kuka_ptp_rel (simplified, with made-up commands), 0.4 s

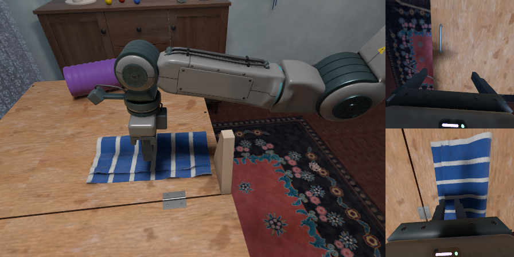R joints 31 14 69 12 -96 -5, 667 -379 908, 7 0 -100, -1 -100 0, 22. L joints 48 0 68 0 -115 0, 725 240 1069, 0 0 -100, 0 -100 0, 110. Torso joints 898. Camera 588 -12 1276, -5 -76 -64, -100 8 -2

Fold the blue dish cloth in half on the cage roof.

R: PTP_REL {A1 -0.34, A2 -0.36, A3 -3.73, A4 -0.35, A5 4.01, A6 -0.64}
